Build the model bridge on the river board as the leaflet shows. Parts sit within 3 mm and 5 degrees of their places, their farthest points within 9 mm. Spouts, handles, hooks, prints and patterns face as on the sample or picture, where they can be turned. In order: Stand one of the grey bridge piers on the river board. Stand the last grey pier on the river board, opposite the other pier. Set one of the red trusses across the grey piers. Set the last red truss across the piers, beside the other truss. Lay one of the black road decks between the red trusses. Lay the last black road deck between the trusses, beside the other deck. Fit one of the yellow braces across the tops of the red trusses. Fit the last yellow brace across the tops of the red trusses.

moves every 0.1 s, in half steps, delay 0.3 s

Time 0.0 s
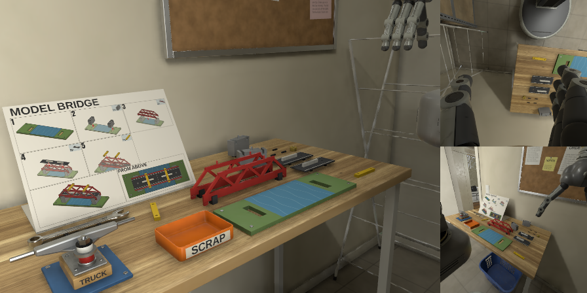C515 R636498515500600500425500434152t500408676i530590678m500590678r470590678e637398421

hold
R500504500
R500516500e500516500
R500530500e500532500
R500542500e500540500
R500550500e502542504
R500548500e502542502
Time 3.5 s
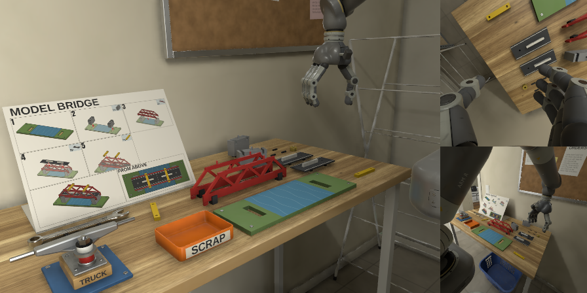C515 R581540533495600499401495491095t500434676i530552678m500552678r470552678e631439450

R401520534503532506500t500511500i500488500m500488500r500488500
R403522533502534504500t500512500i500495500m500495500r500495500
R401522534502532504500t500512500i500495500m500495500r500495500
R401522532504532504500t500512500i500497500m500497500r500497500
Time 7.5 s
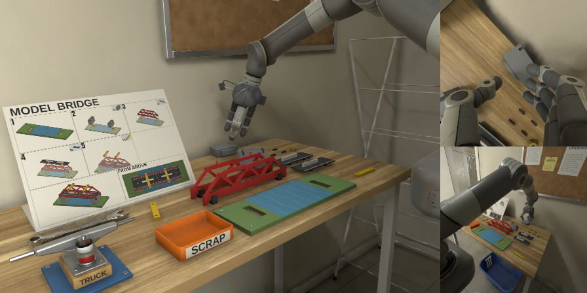C515 R508567552465593514522493597042t500466676i530531678m500531678r470531678e593468474

R488508499505548512500e460478464
R486508501505548510500e448482459
R486508501507546509500
R486508501507544507500
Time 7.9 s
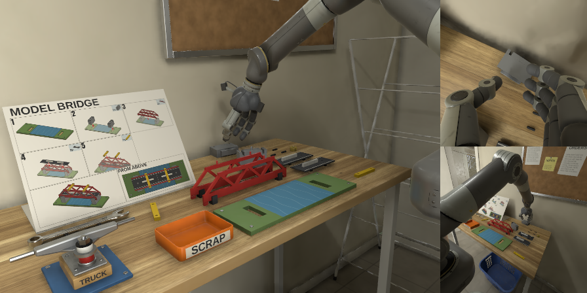C515 R506569552464589529556496583042t500466676i530531678m500531678r470531678e591462468

R486506503507542507500
R488502503507532505500
R492502501504520502500
R498500500502510500500
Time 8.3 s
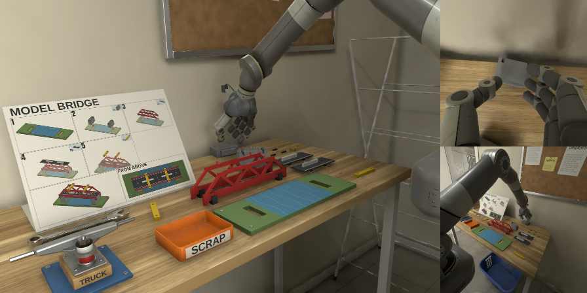C515 R503571553470585544581498559042t500466676i530531678m500531678r470531678e578459459

R500502500502504500500
hold
hold
hold
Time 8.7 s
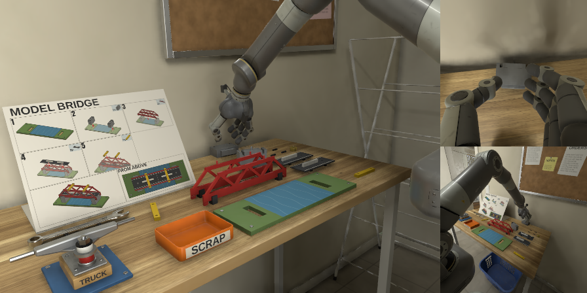C515 R502571553475583550588499547042t500466676i530532678m500531678r470531678e569460452

Rt500492503i500514503m500509503r500514503
Rt500473506i500543503m500527505r500543503
Rt500453503i500566495m500544503r500566495
Rt500450498i500570483m500545498r500570483
Rt500462495i500548481m500534496r500548481
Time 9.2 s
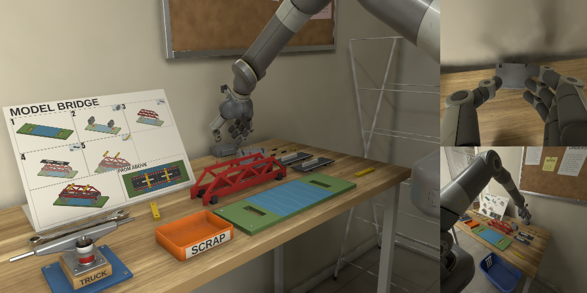C515 R502571553475583550588499547045t500465676i530534679m500533678r470534679e568460452

Rt500480495i500525486m500520496r500525486
Rt500491497i500515489r500514489
Ri500510492m500503499r500510492
Rt500502499i500507494m500496500r500508494
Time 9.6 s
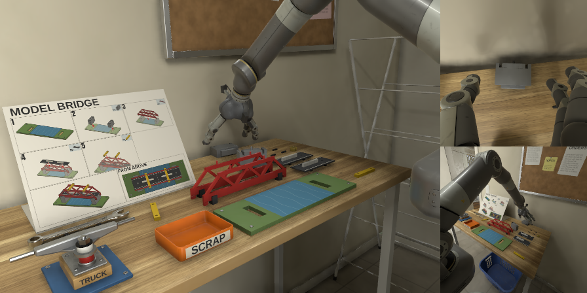C515 R502571553475583550588498547142t500416679i530608669m500581681r470608669e568460452

R499508506t500511499m500488499
R495516511m500489499
R493522513t500510499m500490499
R493520513t500508499m500489499
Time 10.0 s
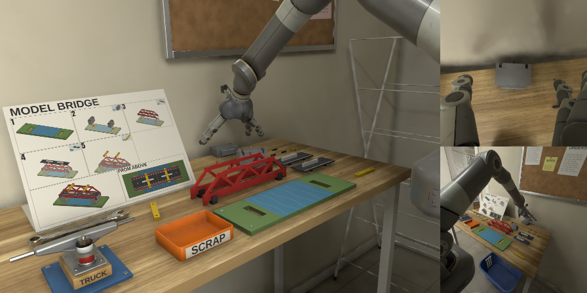C515 R502571553475583550588498547152t500409677i530623658m500590679r470623658e568460452

R493522513t500507500m500488500
R492522517t500506500m500489500
R494526517t500507500m500494500
R493524515t500507499m500496500
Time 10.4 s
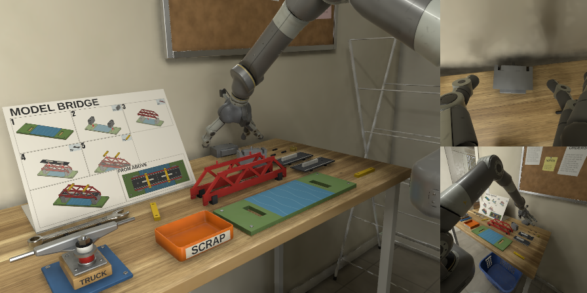C515 R501575556475583550588498547130t500422676i530624657m500575678r470625657e567464454

R495520511t500504500
R495514509t500502501i500498502m500489501r500498501
R497512506t500499500i500501500m500499500r500499500
R497510508t500502500r500500499
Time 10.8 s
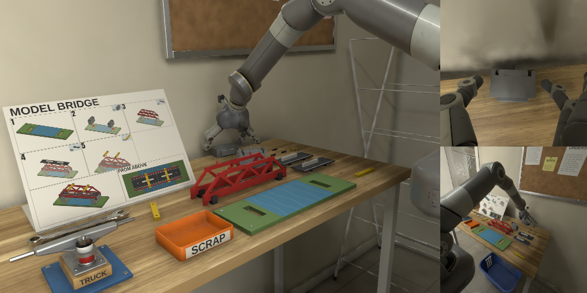C515 R499581559475583550588498547112t500429676i530624657m500565678r470625657e565470457

R497510506t500504500m500505500
R498510504t500504500
Rr500501500
R500502502r500500501
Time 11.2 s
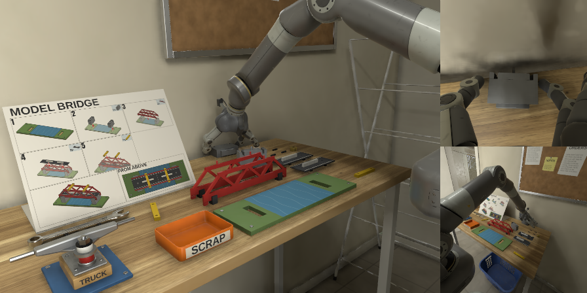C515 R498584561475583550588498547107t500431676i530625657m500561678r470623658e564473459

Rr500500501
hold
Rt500505500m500496500
R500500500
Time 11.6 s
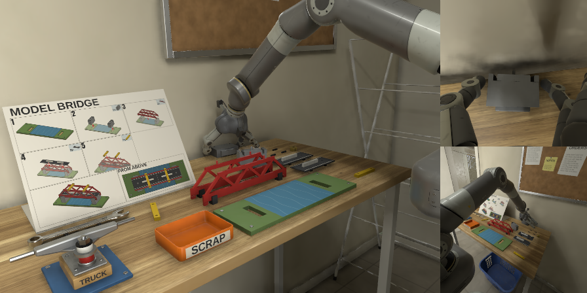C515 R498585562474583550588499547107t500433676i530625657m500564678r470626656e564474460

Rm500496500
Rt500504500m500495500r500501499
hold
Rt500503500m500495500
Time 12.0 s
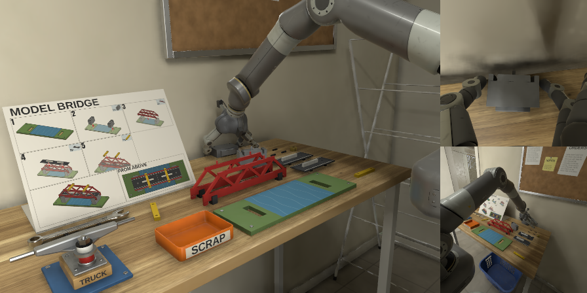C515 R497585562474583550588499547101t500436676i530625657m500560678r470624658e564474460

Rt500503500m500495500
Rt500504500m500495500
Rt500504500m500495500
Rt500504500m500495500
Rt500504500m500495500
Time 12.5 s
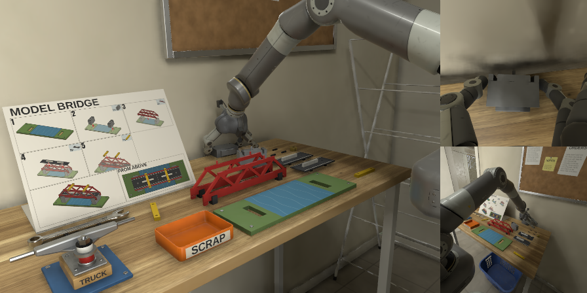C515 R497585562474583550588499547094t500438676i530625657m500555678r470623659e564474460

Rt500501500m500499500
Rt500504500i500497503m500494499r500499500
Rt500505500i500493506m500492499r500495504
Rt500506500i500493506r500493506
Rt500507500i500492506m500492500r500495504
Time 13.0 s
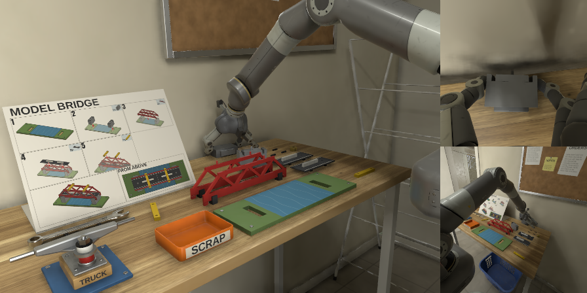C515 R498585562475583550588499547088t500440676i530625657m500551678r470623659e564474460

Ri500492506r500496503
Ri500492506
R502494498i500492505
R505484491i500492505r500497502
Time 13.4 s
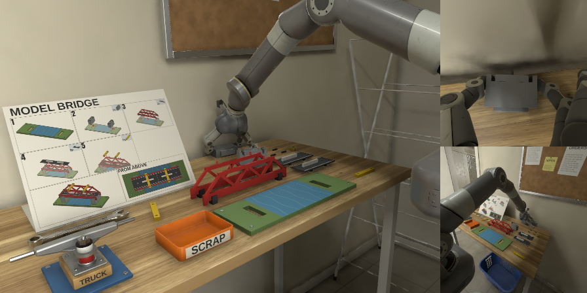C515 R498585562475583550588499547086t500441676i530617664m500550678r470615665e564474460

R508472483498498500500
R516464476494492497500i500493504m500491499r500497502
R522464478487488493500r500496502
R524474482483484490500
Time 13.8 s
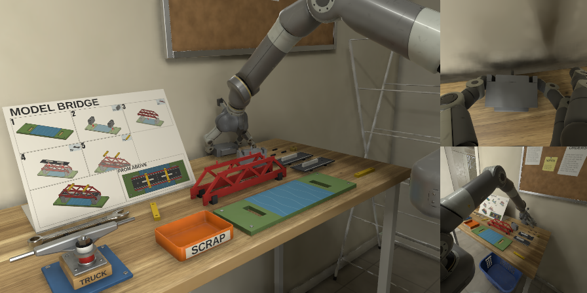C515 R498583560475583550588498547086t500441676i530607670m500550678r470612668e564472459

R523482486481480486500i500497501r500496502
R519486488481480486500r500495503
R519488490481480486500r500494503
R521488488479480486500
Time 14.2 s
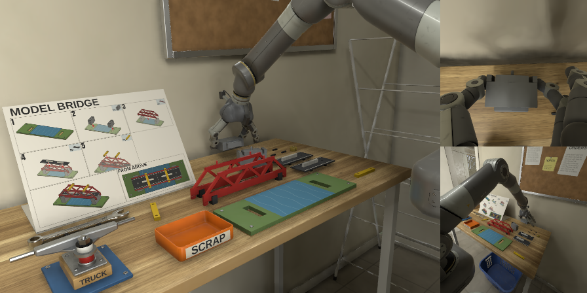C515 R503576556476589539583498556086t500441676i530602673m500550678r470607670e572466460

R521488488480480484500
R521488488482480484500r500498501
R519490488482480484500
R519490490484480481500
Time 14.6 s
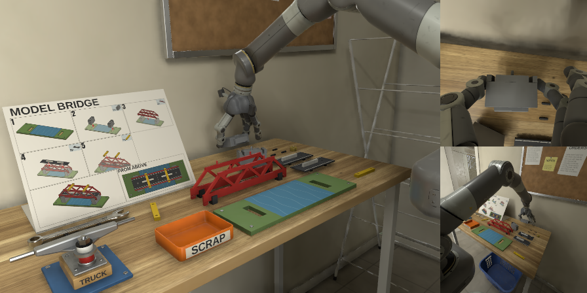C515 R507573553481596523573498568086t500441676i530600674m500550678r470601673e576468465

R517492490486482481500
R513492491489484485500
R511496491491488489500
hold
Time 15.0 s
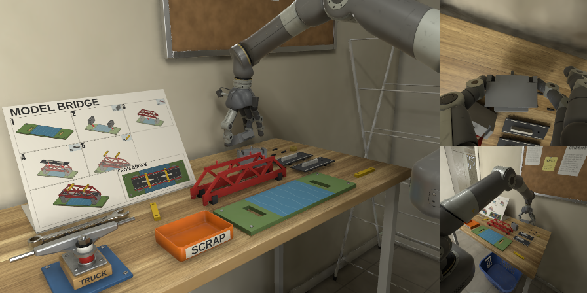C515 R512571550492599509561498579086t500441676i530600674m500550678r470600674e576473468

hold
R500498500
hold
hold
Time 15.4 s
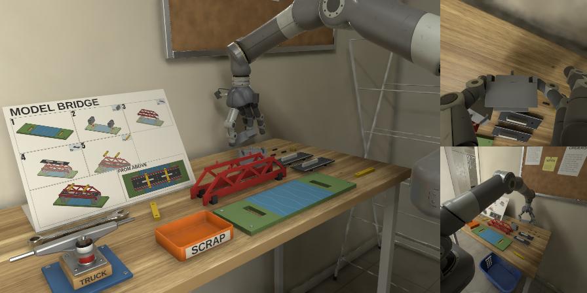C515 R514571548498600504556498583086t500441676i530600674m500550678r470600674e574477470

hold
Rt500505500i500502499m500493499r500502499
Rt500504500i500505498m500495499r500504498
Rt500503500i500507496m500495500r500507496
Ri500508495m500496500r500508495
Rt500502500i500508495r500509495
Ri500508495m500496500r500508495
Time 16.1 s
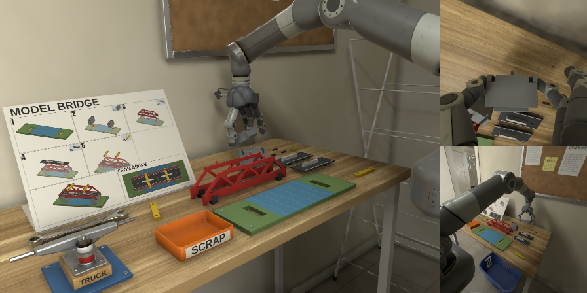C515 R514570548498600504556498583086t500441676i530601673m500551678r470601673e574477470

Ri500507496r500507496
Ri500505497r500504497
Ri500504497r500503497
Rt500504500i500503498m500494499r500505496
